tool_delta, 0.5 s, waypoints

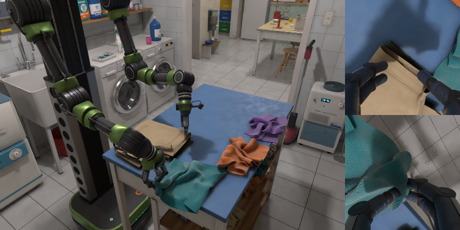R -93 731 719, -1 100 -1, -92 -1 -40, 1, tips 0 -8 141, 12 11 144, -12 10 144. L 40 661 999, 0 100 0, 1 0 -100, 48, tips 0 33 145, 12 -32 147, -12 -32 147. Base. Camera 1638, -2 51 86, 100 3 0

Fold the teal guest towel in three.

R521499502501499496499t500521487i500481491m500482491 L491541510500500509501t500501500i500500500m500500500 B500500500
